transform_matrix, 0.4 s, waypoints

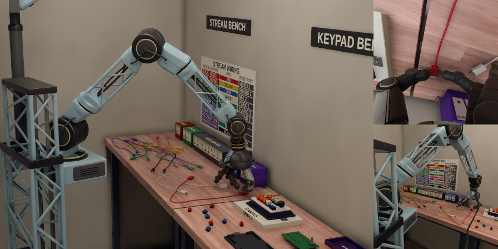R 603 -460 25, 11 0 -99, 3 100 0, 27, tips 0 -26 157, 30 125 157, 0 24 160, -30 125 157. Base. Camera -902 -2157 818, 57 79 -23, 81 -59 1
matrix: -0.993 0.030 0.114 0.603 0.030 1.000 -0.004 -0.460 -0.114 -0.001 -0.993 0.025; gripper: 0.027; thumb: 0.000 -0.026 0.157; index: 0.030 0.125 0.157; middle: 0.000 0.024 0.160; ring: -0.030 0.125 0.157
base: 0.000 0.000 0.000

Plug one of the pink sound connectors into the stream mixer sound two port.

matrix: -0.998 -0.053 0.015 0.591 -0.053 0.999 -0.001 -0.399 -0.015 -0.002 -1.000 0.071; middle: 0.000 0.023 0.160; ring: -0.030 0.124 0.157
